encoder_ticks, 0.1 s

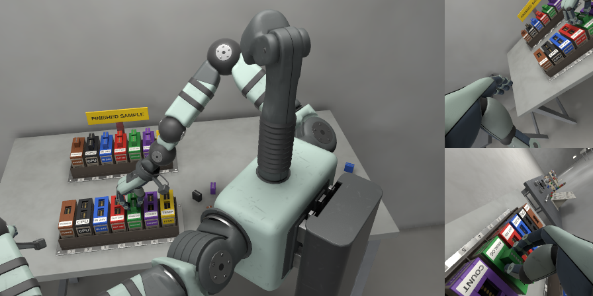R joints 123 6 50 113 26 16 -31, 455 53 952, 2 0 -100, 73 69 2, 13, tips 10 23 104, 19 48 105, 6 49 104, -8 37 47. L joints 156 79 42 106 66 -17 -89, 455 380 1072, 0 0 -100, -87 50 0, 81, tips 13 27 93, 18 -105 93, 4 -106 95, -11 -106 91. Torso joints 754. Base. Camera -253 590 1873, 45 -62 -64, -81 -59 0
3447,2117,2613,3329,2347,2224,1691,13,10,23,104,19,48,105,6,49,104,-8,37,47,3819,2952,2527,3250,2794,1853,1031,81,13,27,93,18,-105,93,4,-106,95,-11,-106,91,754,0,0,2048

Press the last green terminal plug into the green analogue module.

3447,2119,2612,3333,2345,2227,1690,12,10,24,104,19,49,105,5,50,104,-8,37,48,3822,2954,2528,3254,2797,1854,1032,81,13,27,92,18,-106,93,4,-106,95,-11,-106,91,754,0,0,2048
